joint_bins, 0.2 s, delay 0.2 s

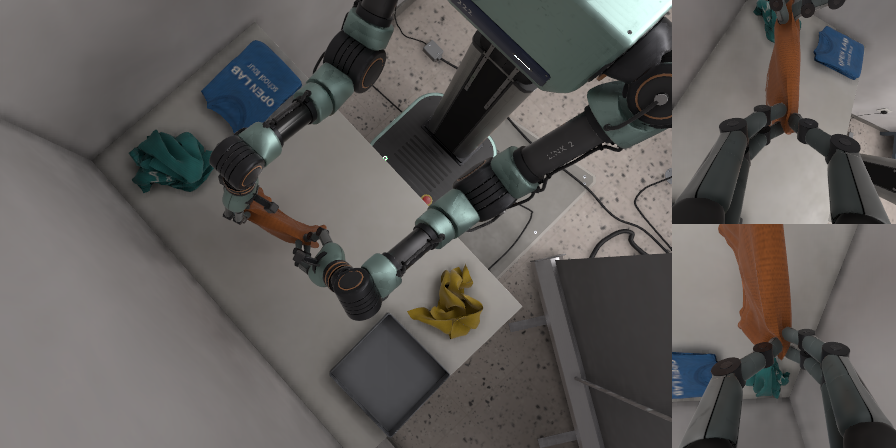R joints 38 -12 74 -9 -98 -14, 663 -165 298, 24 6 -97, 92 30 25, 0, tips 0 -8 145, 12 6 147, -12 7 146. L joints 37 -10 68 31 -96 33, 617 -17 296, 3 -62 -79, -93 -30 20, 0, tips 0 12 145, 12 -5 147, -12 -5 147. Torso joints 918. Base. Camera 615 73 1322, -7 -7 -99, -73 69 0

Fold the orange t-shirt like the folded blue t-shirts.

126 129 133 130 126 127 0 128 128 128 128 128 128 128 128 128 126 126 132 125 127 129 0 128 128 128 128 128 128 128 128 128 128 125 105 120
